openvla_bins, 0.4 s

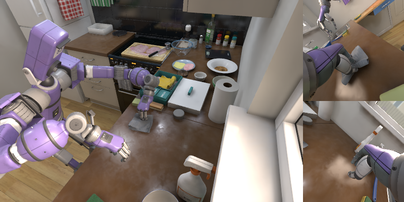R -131 216 705, 13 76 64, 97 3 -24, 28, tips 15 25 124, 21 69 125, 4 69 125, -13 69 121. L -52 99 1006, -1 85 53, 38 -49 79, 0, tips 16 -37 125, 22 -50 126, 4 -48 126, -12 -47 122. Base. Camera 754, -5 -75 -66

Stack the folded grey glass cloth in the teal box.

128 128 128 128 128 128 76 128 128 128 128 128 128 128 128 128 128 128 128 127 126 124 130 128 128 0 128 128 128 128 128 128 128 128 128 128 128 128 128 128 128
